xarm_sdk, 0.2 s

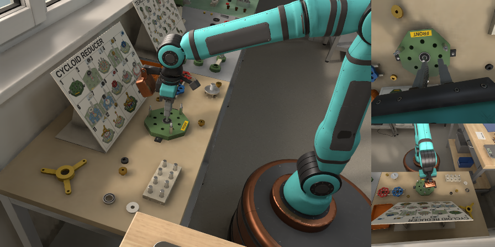R 646 49 823, 0 0 -100, -8 100 0, 23. Camera 461 851 1465, 11 -76 -64, -97 -23 10
arm.set_servo_cartesian([645.9, 49.5, 823.2, -179.9, 0.1, -175.4])
arm.set_gripper_position(175)

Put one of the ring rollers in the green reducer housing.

arm.set_servo_cartesian([631.9, 108.6, 845.1, -179.9, 0.1, -165.9])
arm.set_gripper_position(176)
